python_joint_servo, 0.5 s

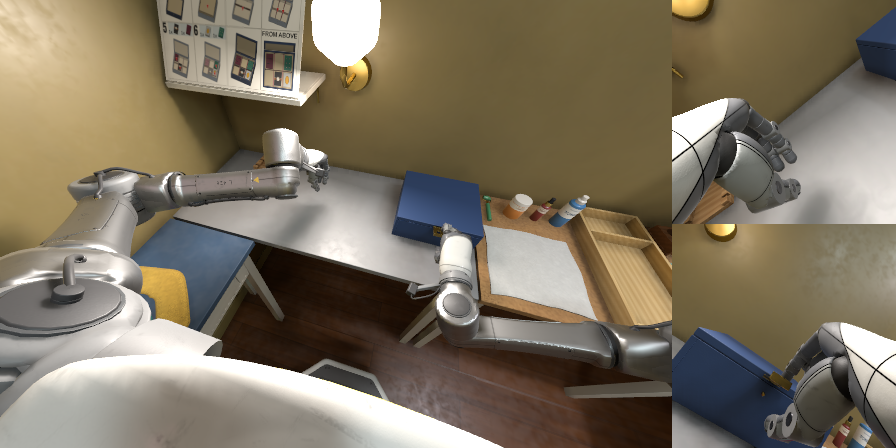R joints 45 52 -97 123 -44 -93 113, 553 -161 88, 74 -2 -67, 67 -3 74, 26, tips 14 22 134, 16 80 135, 7 47 80, -11 44 72. L joints 44 60 -55 125 31 -72 67, 633 222 134, 10 -1 -99, -99 12 -10, 17, tips 16 -34 134, 26 -67 136, 7 -67 135, -11 -43 71. Torso joints 692. Base. Camera 128 21 604, 60 17 -78, 28 -96 0
right.servo_j([0.777, 0.906, -1.691, 2.145, -0.767, -1.620, 1.973])
right.gripper.move(0.026)
right.move_thumb(0.014, 0.022, 0.134)
right.move_index(0.016, 0.080, 0.135)
right.move_middle(0.007, 0.047, 0.080)
right.move_ring(-0.011, 0.044, 0.072)
left.servo_j([0.776, 1.055, -0.953, 2.173, 0.544, -1.257, 1.175])
left.gripper.move(0.017)
left.move_thumb(0.016, -0.034, 0.134)
left.move_index(0.026, -0.067, 0.136)
left.move_middle(0.007, -0.067, 0.135)
left.move_ring(-0.011, -0.043, 0.071)
torso.move(0.692)
base.move(0.000, 0.000, 0.000)

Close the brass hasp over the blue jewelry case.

right.servo_j([0.767, 0.902, -1.686, 2.115, -0.668, -1.554, 1.990])
right.move_thumb(0.014, 0.021, 0.134)
right.move_index(0.016, 0.079, 0.135)
right.move_ring(-0.010, 0.044, 0.071)
left.servo_j([0.776, 1.054, -0.953, 2.173, 0.544, -1.257, 1.174])
left.move_thumb(0.016, -0.033, 0.134)
